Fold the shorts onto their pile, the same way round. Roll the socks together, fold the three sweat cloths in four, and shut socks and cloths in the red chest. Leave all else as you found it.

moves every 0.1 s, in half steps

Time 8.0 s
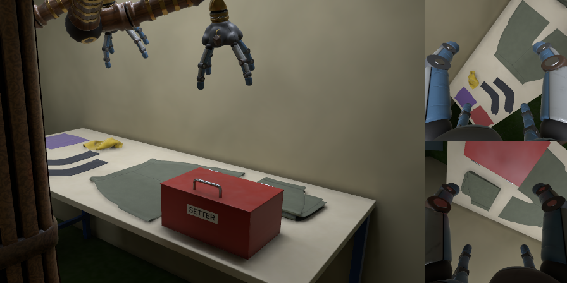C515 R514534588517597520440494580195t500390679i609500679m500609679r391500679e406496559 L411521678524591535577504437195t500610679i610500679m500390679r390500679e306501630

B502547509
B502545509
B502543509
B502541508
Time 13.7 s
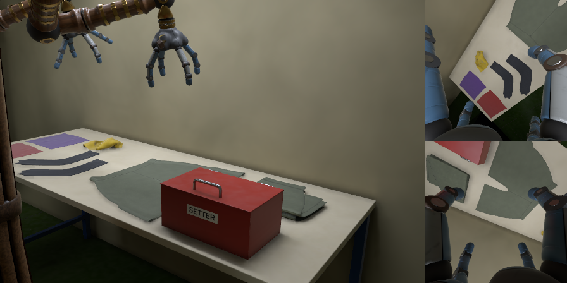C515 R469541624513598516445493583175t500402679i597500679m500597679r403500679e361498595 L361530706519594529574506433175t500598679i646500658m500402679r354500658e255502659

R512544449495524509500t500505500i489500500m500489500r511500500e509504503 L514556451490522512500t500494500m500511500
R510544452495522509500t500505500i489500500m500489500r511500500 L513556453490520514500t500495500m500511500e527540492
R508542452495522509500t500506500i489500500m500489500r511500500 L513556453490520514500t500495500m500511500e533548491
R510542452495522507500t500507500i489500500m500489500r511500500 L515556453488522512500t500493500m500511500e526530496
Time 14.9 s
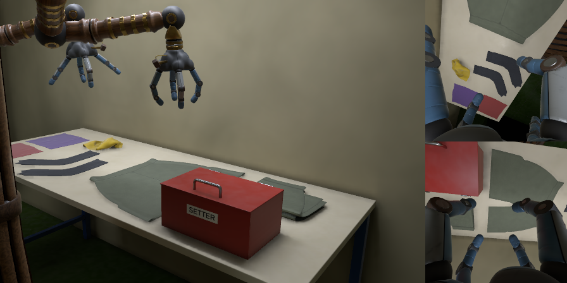C515 R473558606505600507474495597107t500431679i558500679m500558679r443500679e367502596 L366554688508599511550506414108t500570679i646500658m500442679r354500658e262512657

Rt500512500i487500500m500487500r513500500 Lt500489500m500513500
Rt500512500i487500500m500487500r513500500 L501496496t500488500m500513500
Rt500513500i487500500m500487500r513500500 L499496496t500488500m500513500
Rt500513500i487500500m500487500r513500500 Lt500487500m500513500
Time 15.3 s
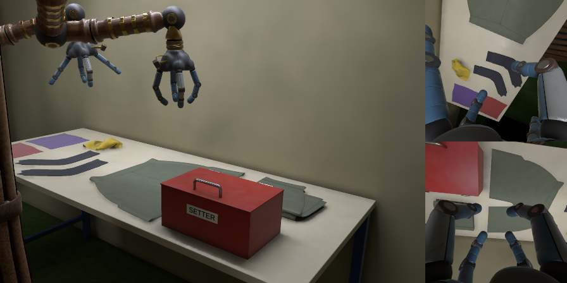C515 R473559606505600507474495596076t500447679i543500679m500543679r458500679e367502596 L366553688508599511550506414079t500556679i646500658m500457679r354500658e262512657

Rt500513500i487500500m500487500r513500500 Lt500487500m500513500
Rt500513499i492500499m500493499r506500499 Lt500487500m500508500
Rt500513499i493500499m500493499r506500499 Lt500487499m500506499
R501500496t500513500r504500500 Lt500487499m500504499
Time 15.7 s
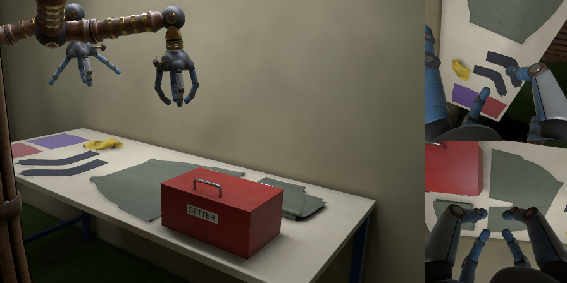C515 R473558606505600507474495596050t500463679i532500679m500532679r468500679e367502596 L366553688508599511550506414052t500539679i646500658m500468679r354500658e262512657

Rt500501499i495500498m500495498r505500498 Lt500496499 B504498507
Rt500499500i500500501m500499500r501500500 Lt500495498i498500502m500512496r502500502 B513495523
Rt500503500i499500500m500499500r501500500 Lt500498500i500500499m500501500r500500499 B523491539
Rt500509498i492500497m500492497r508500497 Lt500497501 B529489548
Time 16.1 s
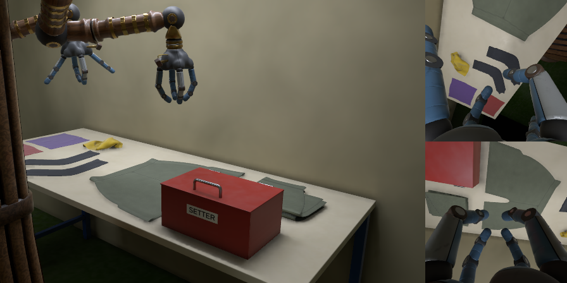C515 R472558619505600508466494594044t500466679i530500679m500530678r470500679e367502600 L358553692507599512557506418039t500533678i644500659m500474677r356500659e259512655

Rt500516493i480500489m500481490r520500490 Li501500499r499500499 B529490547
Rt500501501i501500501m500501501r499500501 Lm500499501 B522492536
Rt500500501i499500500m500499500r501500500 Lt500493497i502500498m500511496r498500498 B510496518
Rt500492504i512500506m500512506r488500506 Lt500499500i503500497m500501500r497500497
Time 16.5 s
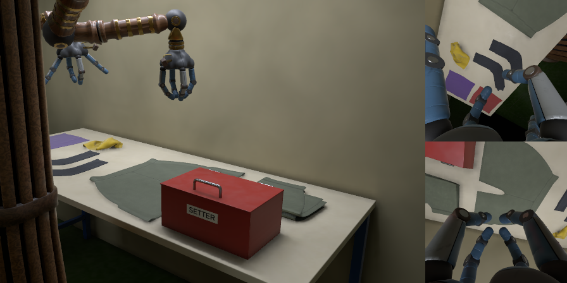C515 R471559636504600507458495591031t500473678i523500676m500524676r477500676e367502607 L351554699506599512564505423034t500529678i643500660m500475677r357500661e254512649

Rt500497502r493500503 Lt500498501i503500497m500498501r497500497
Rt500498501
Lm500496501
Li505500496r495500496
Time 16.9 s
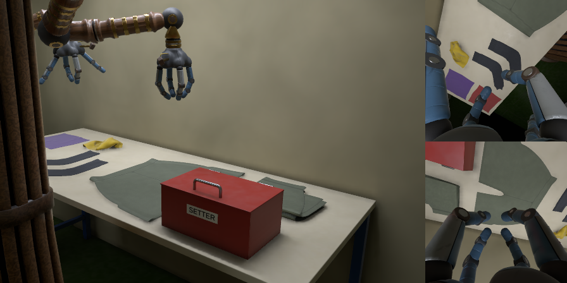C515 R469558634504600508458495591040t500470679i529500678m500530679r471500679e366502607 L349553696506599513564506423039t500529679i643500660m500471679r357500660e253512649

Lt500500499
Li503500497r497500497
hold
hold
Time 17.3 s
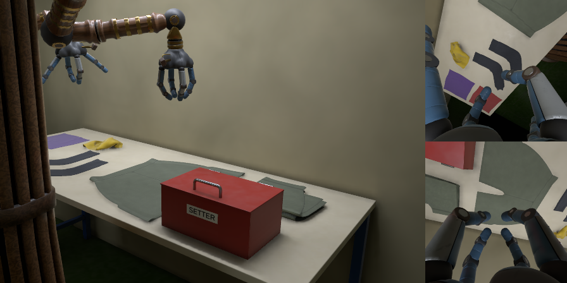C515 R470559635504600507458495591040t500470679i529500678m500530679r471500679e367502607 L350553697506599513564506423039t500529678i646500657m500470679r354500657e254512650

hold
hold
R506500499
R508500499
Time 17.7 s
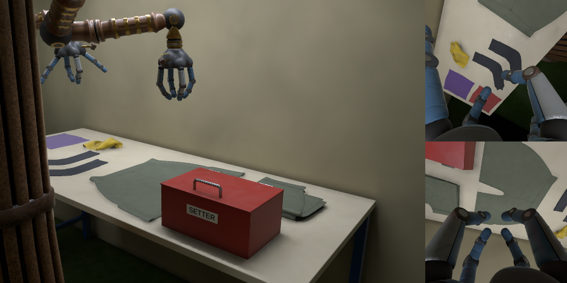C515 R470558635504600507458495591040t500470679i529500678m500530679r471500679e367502607 L350553697506599513564506423039t500529678i646500657m500470679r354500657e254512649

R508498497500502498500
R507496495
R507494495499502496500e503510495
R511494494499504496500e505514495
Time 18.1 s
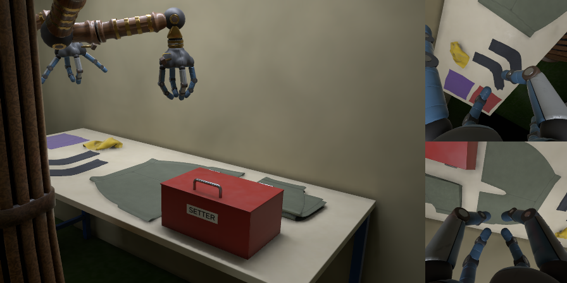C515 R472558634506600507460496591040t500470679i529500678m500530679r471500679e367503607 L350553697506599513564506423039t500529678i646500657m500470679r354500657e254512649

R514494496499504496500e508514497
R515494495499504496500e508512499
R517494495499506494500e508512497
R519494495501506494500e507514495 L502498498
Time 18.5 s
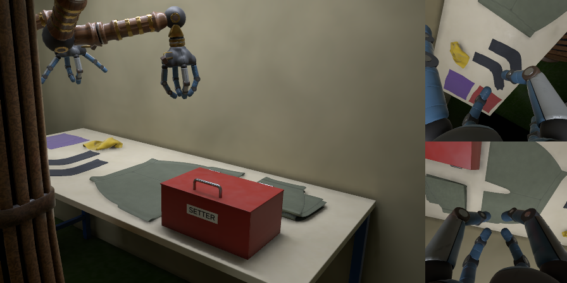C515 R475557634510599506463498593040t500470679i529500678m500530679r471500679e369506606 L350553697506599513564506423039t500529678i646500657m500470679r354500657e254512649

R519492495501504494500e509518494
R519490493499506492500e511520494
R521490495499508492500e511520494
R523488494499506492500e513520494
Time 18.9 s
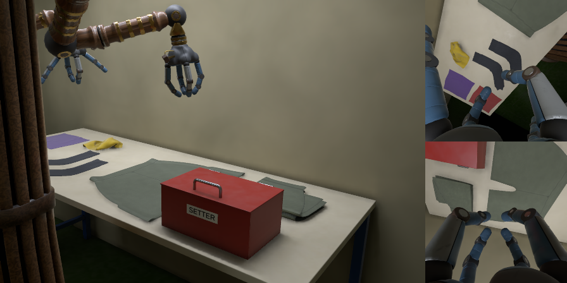C515 R480555634516599504468501595040t500470679i529500678m500530679r471500679e371510605 L350553697506599513564506423039t500529678i646500657m500470679r354500657e254512649

R523488494501506492500e513522492
R523488494500508490500e513522490
R525486494500508490500e515524490
R525486494500508490500e517526489
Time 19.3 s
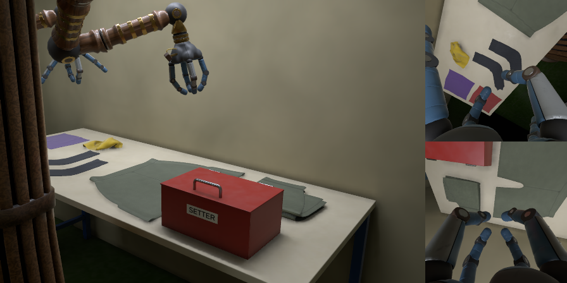C515 R485552633523597503473503596040t500470679i529500678m500530679r471500679e374515603 L350553697506599513564506423039t500529678i646500657m500470679r354500657e254512649

R525486494500510488500e517528489
R525484494500510488500e516528487
R525484494500508488500e520528487
R525484494500508488500e520528485
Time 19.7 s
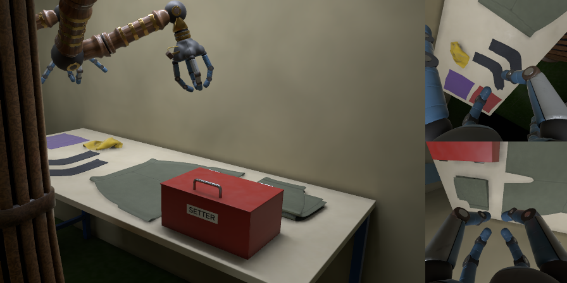C515 R491548632532595501481506598040t500470679i529500678m500530679r471500679e378521600 L350553697506599513564506423039t500529678i646500657m500470679r354500657e254512649

R525482494500510486500e522530484
R526482496502510486500e521532482
R524482496502510486500e523532480
R522482497502510486500e523532478
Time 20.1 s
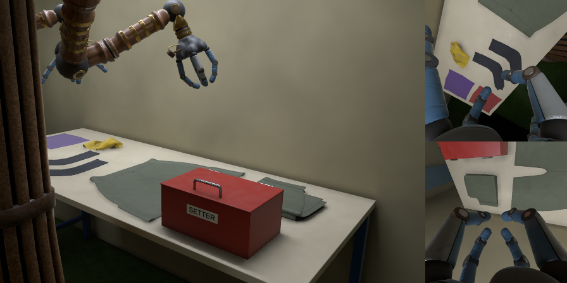C515 R497544632542591498489507599040t500470679i529500678m500530679r471500679e383528596 L350553697506599513564506423039t500529678i646500657m500470679r354500657e254512649

R522482497502508486500e525532478
R519482495501508484500e524534476
R519482495503510483500e524534474
R518482497503508483500e528534473
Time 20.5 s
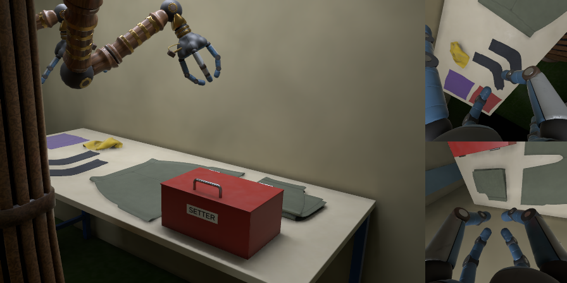C515 R501540632553585496497506600040t500470679i529500678m500530679r471500679e388535591 L350553697506599513564506423039t500529678i646500657m500470679r354500657e253512649

R516484497503508483500e528532471
R514486498503508483500e527532469
R512484498505508483500e531532469
R510486500505506483500e531532467
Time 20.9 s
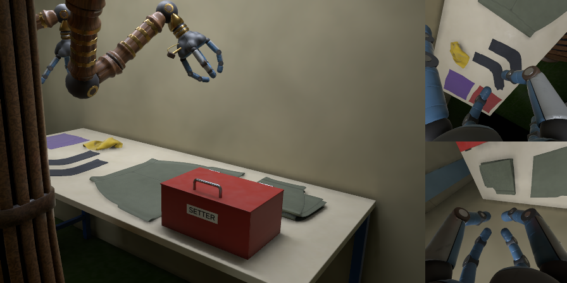C515 R504536632563577495504503600040t500470679i529500678m500530679r471500679e394543584 L350553697506599513564506423039t500529678i646500657m500470679r354500657e253512649

R507488503505506483500e533530464
R505488507507506483500e535530464
R502490512509504482500e535530464
R499494518509502482500e536528462
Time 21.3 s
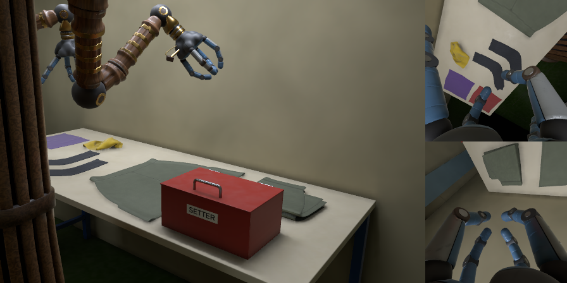C515 R505534635573568496508497600040t500470679i529500678m500530679r471500679e402550575 L350553697506599513564506423039t500529678i646500657m500470679r354500657e253512649

R494498525512500484500e538526461
R488504536514496486500e537524464
R483508543517494489500e534520470
R478512550517492493500e531514477
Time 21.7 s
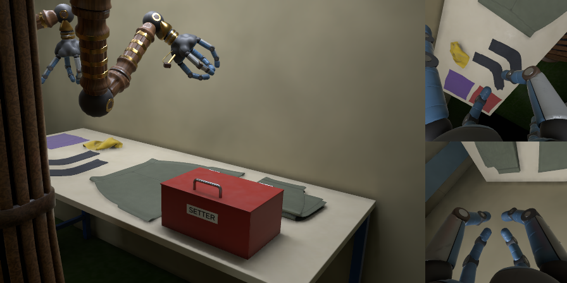C515 R502535645579561505505486599040t500470679i529500678m500530679r471500679e410555567 L350553697506599513564506423039t500529678i646500657m500470679r354500657e253512649

R474516555515490495500e529510481
R471522557516488499500e526510484
R464528556516486501500e524508484
R460530555517486503500e524508484
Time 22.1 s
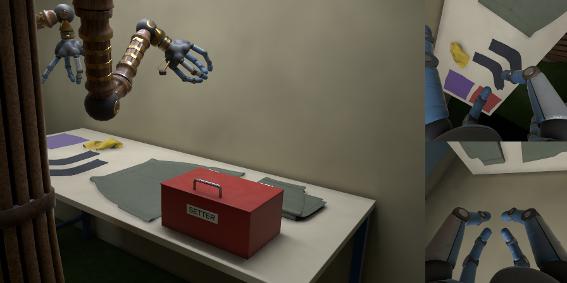C515 R494540659579559518497475597040t500470679i529500678m500530679r471500679e416557563 L350553697506599513564506423039t500529678i646500657m500470679r354500657e253512649

R455536550515486506500e522508484
R451544546513486508500e520506483
R446550543512488510500e519506481
R441556538512488510500e517506481
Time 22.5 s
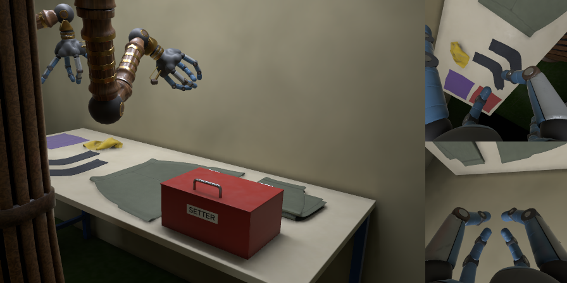C515 R482551670574561530491465593040t500470679i529500678m500530679r471500679e420559559 L350553697506599513564506423039t500529678i646500657m500470679r354500657e253512649

R438564532510488513500e517508477
R437570524507486517500e517508477
R444572515503486522500e515506477
R454568505502484524500e515506477
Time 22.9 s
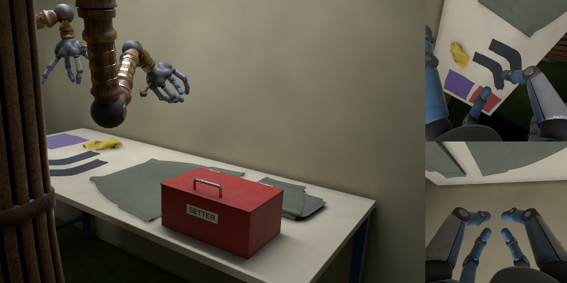C515 R469567675562568539487460591040t500470679i529500678m500530679r471500679e424561553 L350553697506599513564506423039t500529678i646500657m500470679r354500657e253512649

R469558499498482527500e515504479
R483548493497482529500e516504483
R491532491497480529500e516502487
R498520490499476529500e517502489
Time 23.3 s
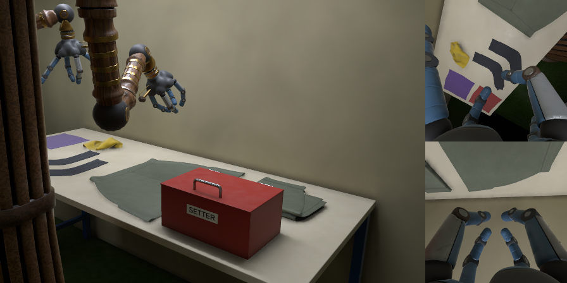C515 R464577674541580544483460590040t500470679i529500678m500530679r471500679e427562548 L350553697506599513564506423039t500529678i646500657m500470679r354500657e254512649

R501506494500474526500e517500495
R502494498502472524500
R500486500503470522500
R496482503503470520500e522498511
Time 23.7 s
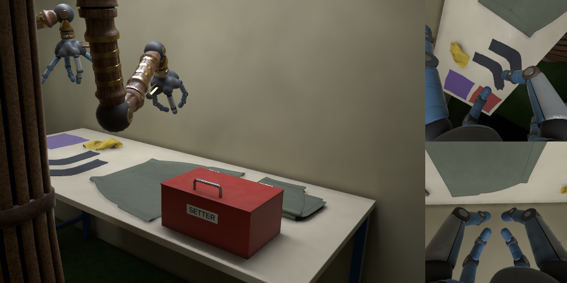C515 R462577675517584551472455585040t500470679i529500678m500530679r470500679e430562546 L350553697506599513564506423039t500529678i646500657m500470679r354500657e253512649

R493476507505470517500e527496514
R491474509507470517500e527494516
R487474510506470515500e527494518
R487476508504472514500e529492520
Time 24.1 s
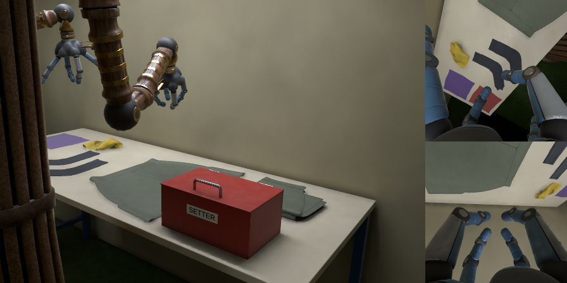C515 R458572677496583555459448575040t500470679i529500678m500530679r470500679e435561549 L350553697506599513564506423039t500529678i646500657m500470679r354500657e253512649

R487474508504472512500e532492521
R489474506506470511500e535492519
R490474504506470509500e537492516
R494474499508470509500e539490514
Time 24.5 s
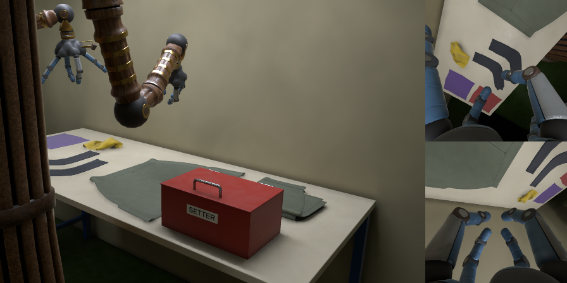C515 R455566679478580555448442563040t500470679i529500678m500530679r470500679e442560552 L350553697506599513564506423039t500529678i646500657m500470679r354500657e253512649

R495472495508472509500e540490512
R499470492508472509500e542488511
R498470490508472509500e544486509
R500468490507474507500e548486508
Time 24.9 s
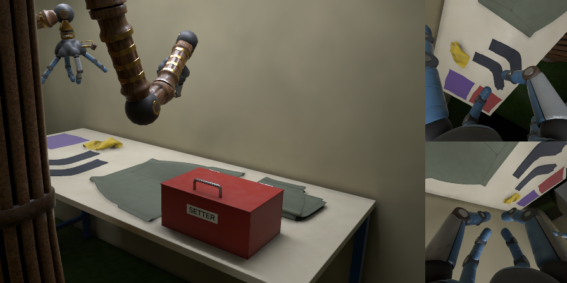C515 R453560678462575553440436548040t500470679i529500678m500530679r470500679e450558553 L350553697506599513564506423039t500529678i646500657m500470679r354500657e253512649

R500466488507476505500e550484506
R500464488507478503500e554482506
R500464486504480501500e558480505
R499466484502482500500e561478504
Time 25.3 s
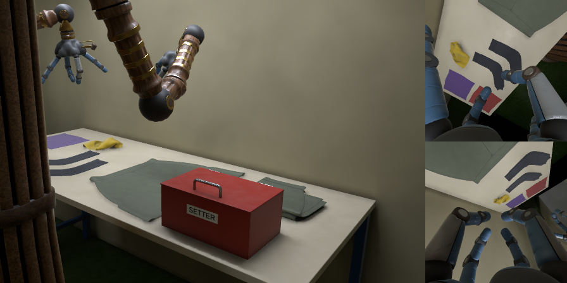C515 R452553676453573549434433535040t500470679i529500678m500530679r470500679e461554553 L350553697506599513564506423039t500529678i646500657m500470679r354500657e253512649

R499468484500484498500e567472501
R499472482496488499500e569470499
R497478478493492497500e570468497
R494484477489498498500e570466495
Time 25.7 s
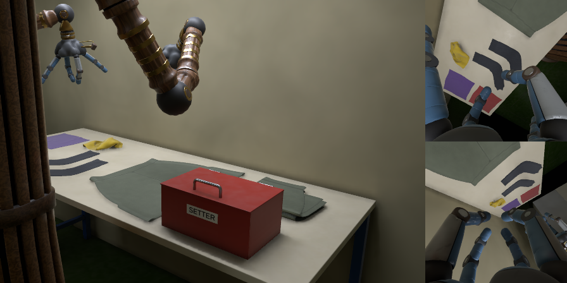C515 R451548672451576543430436532040t500470679i529500678m500530679r470500679e474549552 L350553697506599513564506423039t500529678i646500657m500470679r354500657e253512649

R492490477484506499500e568462495
R490496475479514497500e564460496
R490502475479518497500e560462494
R490506475480522499500e554464493
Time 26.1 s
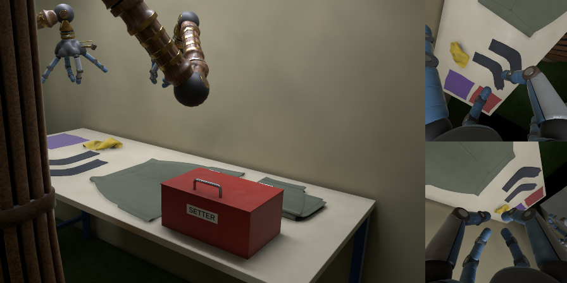C515 R449548667458583537434444549040t500470679i529500678m500530679r470500679e488541550 L350553697506599513564506423039t500529678i646500657m500470679r354500657e253512649

R490508477482524499500e548466494
R490510477484524499500e542466497
R492512475484524499500e540466498
R492514475484524499500e536468498
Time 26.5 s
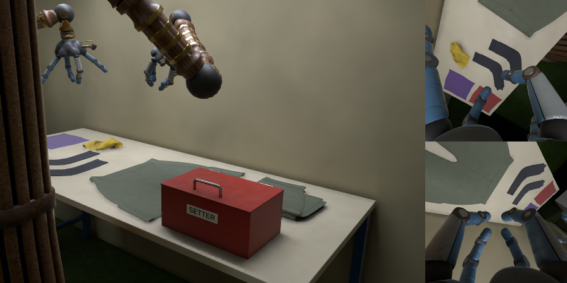C515 R447551662466588533444453568040t500470679i529500678m500530679r470500679e497535548 L350553697506599513564506423039t500529678i646500657m500470679r354500657e253512649

R494514473484524499500e534470497
R493516471486524500500e534470495
R495518470486524500500e531470493
R497520468486524498500e529470493
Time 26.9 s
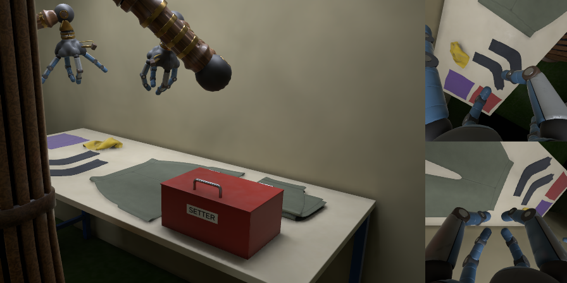C515 R446555656472592529459461583040t500470679i529500678m500530679r470500679e504528546 L350553697506599513564506423039t500529678i646500657m500470679r354500657e253512649

R499520468488526498500e529470493
R501522465488526498500e529472491
R500522464488524500500e527470492
R502522463488522500500e525470492
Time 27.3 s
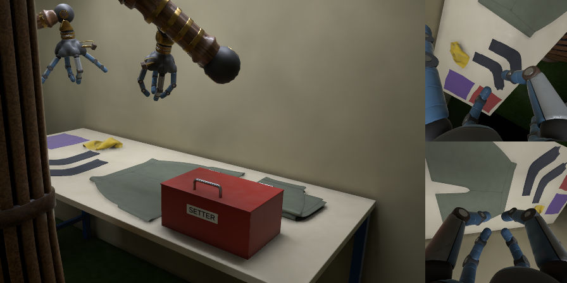C515 R446561649479594525476470592040t500470679i529500678m500530679r470500679e510522543 L350553697506599513564506423039t500529678i646500657m500470679r354500657e253512649

R502522461488522498500e523474494
R504522461489524498500e523474492
R506522461490524500500e523472490
R506522459490522500500e521472491
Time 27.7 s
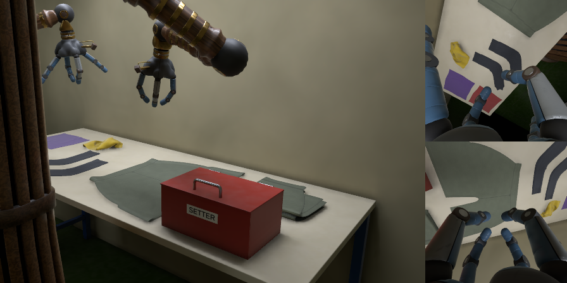C515 R448566640484597521493478597040t500470679i529500678m500530679r470500679e515517540 L350553697506599513564506423039t500529678i646500657m500470679r354500657e253512649

R506522459489522498500e519474493
R506520459489522498500e517474493
R506520459490520500500e517474491
R507520458492520499500e515476492
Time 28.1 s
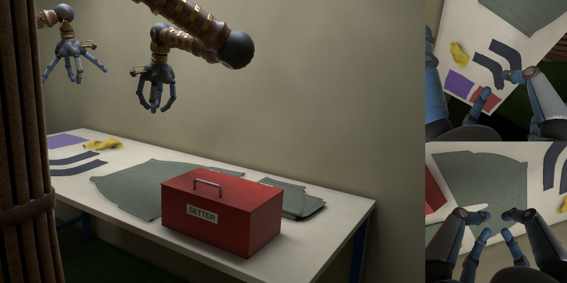C515 R449571631489598516509485598040t500470679i529500678m500530679r470500679e519511537 L350553697506599513564506423039t500529678i646500657m500470679r354500657e253512649

R507520458491520497500e515478492
R508518460491520497500e515478494
R508516460492518499500e513478492
R508516460492518499500e513478492
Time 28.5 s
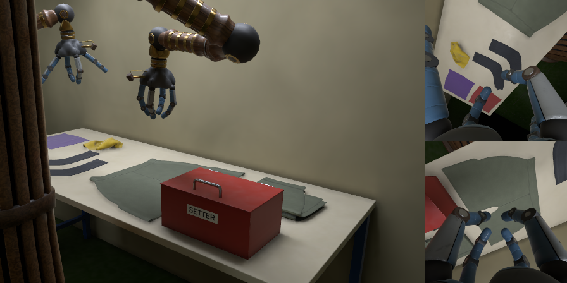C515 R451575623493599512524490597040t500470679i529500678m500530679r470500679e522506534 L350553697506599513564506423039t500529678i646500657m500470679r354500657e253512649

R508514462493518497500e511480494
R508514464493516497500e511482494
R508512464494516499500e511480492
R506512465494516499500e509482492
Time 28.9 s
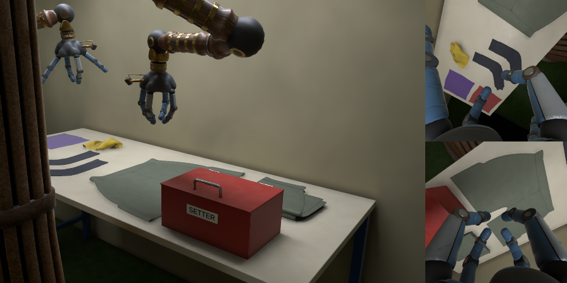C515 R453579615496600508537494593040t500470679i529500678m500530679r470500679e525502532 L350553697506599513564506423039t500529678i646500657m500470679r354500657e253512649

R507510467494514499500e507484495
R505510467494514499500e507486495
R505510469496512499500e506486497
R505508471495512497500e508486497
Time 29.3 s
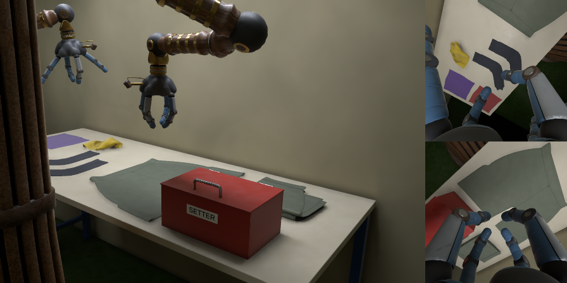C515 R454581608498600505546497589040t500470679i529500678m500530679r470500679e527499529 L350553697506599513564506423039t500529678i646500657m500470679r354500657e253512649

R506506475496512499500e506488497
R504506477496510499500e506490497
R504506477496508499500e504490499
R505504479498508498500e504490497
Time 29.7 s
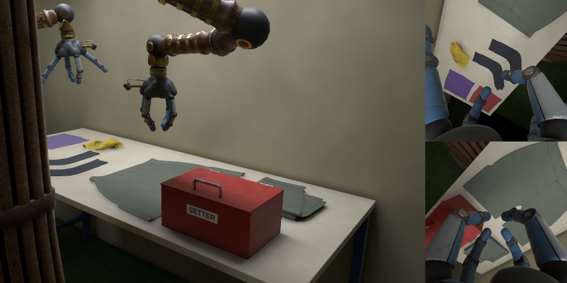C515 R456583603499600502553499585040t500470679i529500678m500530679r470500679e528496528 L350553697506599513564506423039t500529678i646500657m500470679r354500657e253512649

R503504481498508498500e504492497
R501504484498506498500e502496500
R502502486498504500500e502494500
R502502488498504500500e502494500
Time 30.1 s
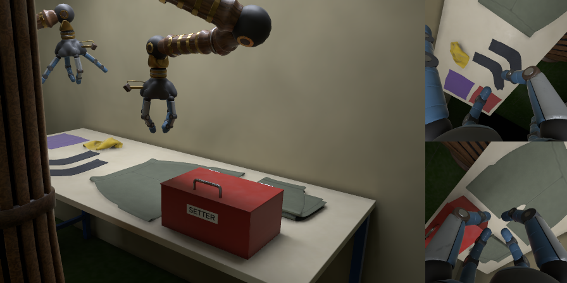C515 R456583600500600501556500583040t500470679i529500678m500530679r470500679e528495527 L350553697506599513564506423039t500529678i646500657m500470679r354500657e253512649

R500500490e502494502
R501500494500502500500
R499500496
R499500496
hold
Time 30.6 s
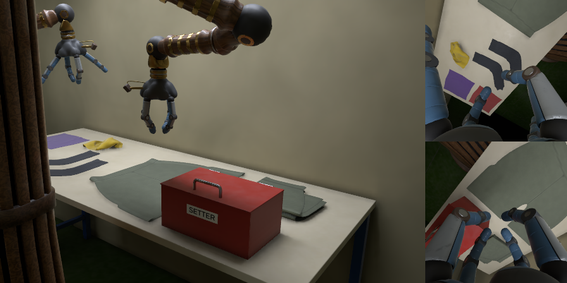C515 R457584599500600500557500582040t500470679i529500678m500530679r470500679e529494526 L350553697506599513564506423039t500529678i646500657m500470679r354500657e253512649

hold
hold
hold
hold
R498498498
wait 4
L499500496
L497502496
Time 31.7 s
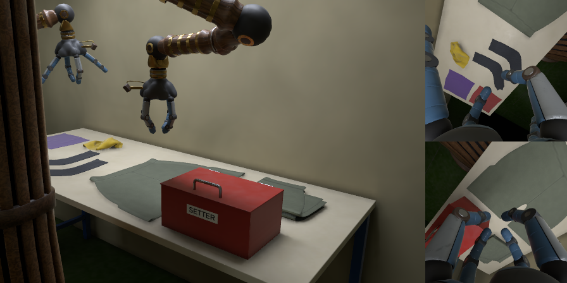C515 R456584599500600500557500582040t500470679i529500678m500530679r470500679e529494526 L350553697506599513564506423039t500529678i646500657m500470679r354500657e253512649

L495504495498500500500
L493506493
L493508493498498500500
L491510491
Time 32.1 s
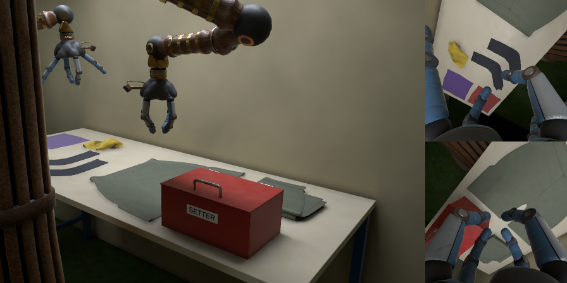C515 R456584599500600500557500582040t500470679i529500678m500530679r470500679e529494526 L349555696506599511565505424039t500529678i646500657m500470679r354500657e253513648

L490512489498500500500
L490514487496500501500
L488514488496498499500
L486516486496498499500
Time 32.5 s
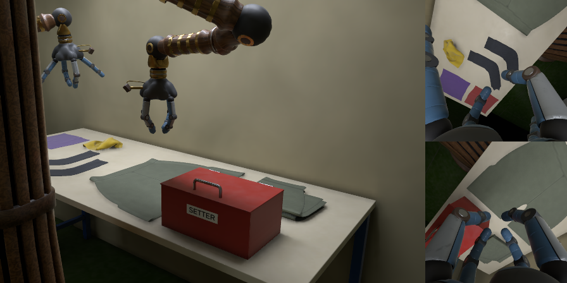C515 R456584599500600500557500582040t500470679i529500678m500530679r470500679e529494526 L347558694506599509565503424039t500529678i646500657m500470679r354500657e251515645

L485520484496498501500
L485522482494498501500e499518480
L483522480494498499500e498520478
L484524478494498499500e496518476
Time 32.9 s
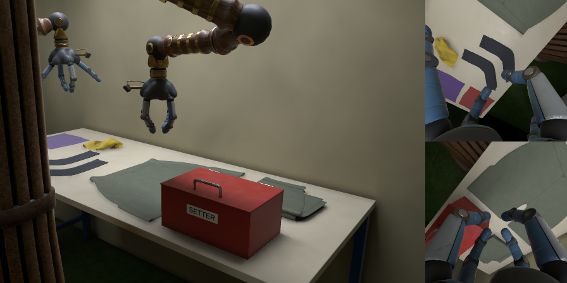C515 R456584599500600500557500582040t500470679i529500678m500530679r470500679e529494526 L344563691506600505566500425039t500529678i646500657m500470679r354500657e250518639

L482524479494498501500e496518476
L482526477494498499500
L484528474492498499500
L485528472492498499500
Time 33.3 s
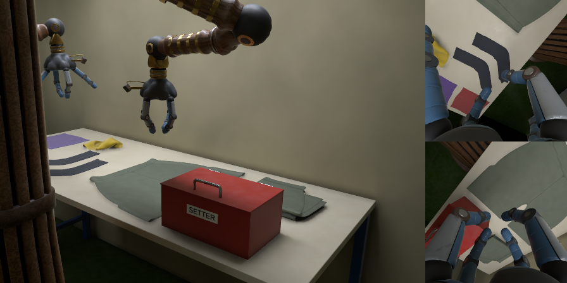C515 R456584599500600500557500582040t500470679i529500678m500530679r470500679e529494526 L340570686507600500567495426039t500529678i646500657m500470679r354500657e248522633

L485528472492498499500e499524468
L485530470491498497500
L487530468491496497500
L488530465491496497500e502524463
